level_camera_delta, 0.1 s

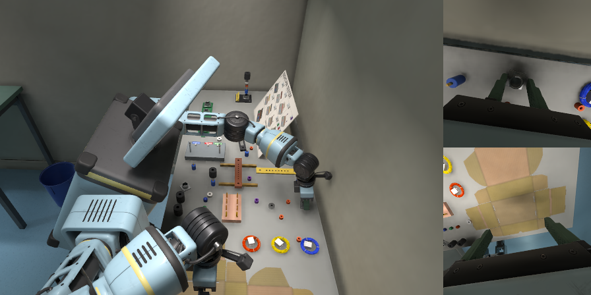R -34 706 333, 0 100 0, -4 0 -100, 110. L 338 959 775, 17 98 -2, -14 1 -99, 41. Base. Camera 983, 0 65 76, 100 0 0

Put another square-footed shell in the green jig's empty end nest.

R500500500 L500501502499500500500 B500500500
